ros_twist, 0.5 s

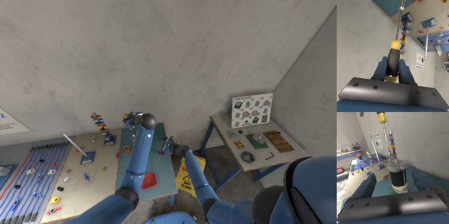R 552 2 218, 49 86 -9, 87 -50 0, 94. L 614 131 414, 64 55 -54, -66 76 -1, 32. Base. Camera 111 -16 939, 70 -13 -70, -18 -98 0

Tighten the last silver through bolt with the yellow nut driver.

right_twist: {linear: {x: 0.000, y: 0.000, z: 0.000}, angular: {x: 0.00, y: 0.00, z: 0.00}}
right_gripper: {position: 0.094}
left_twist: {linear: {x: -0.002, y: 0.004, z: -0.015}, angular: {x: 0.00, y: 0.01, z: 0.11}}
left_gripper: {position: 0.000}
cmd_vel: {linear: {x: 0.000, y: 0.000}, angular: {z: 0.000}}
